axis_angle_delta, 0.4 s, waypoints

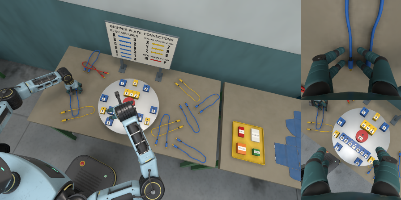R 501 -161 1108, 27 32 -91, 77 -64 0, 112, tips 19 -66 131, 19 66 131, -19 66 131, -19 -66 131. L 571 290 795, 0 0 -100, -65 76 0, 28, tips 18 22 131, 19 -22 131, -19 -22 131, -19 22 131. Base. Camera 255 -383 1939, 40 12 -91, 43 -90 7

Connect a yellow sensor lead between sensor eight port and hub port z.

right position: 0.1 0.0 0.0; thumb: 0.0 0.0 0.0; index: 0.0 0.0 0.0; middle: 0.0 0.0 0.0; ring: 0.0 0.0 0.0
left position: -0.1 0.0 -0.6; rotation: -0.96 0.29 0.05 0.2; gripper: 1.7; thumb: 0.0 -0.7 0.0; index: 0.0 0.6 0.0; middle: 0.0 0.7 0.0; ring: 0.0 -0.7 0.0
base: 0.0 0.0 0.0
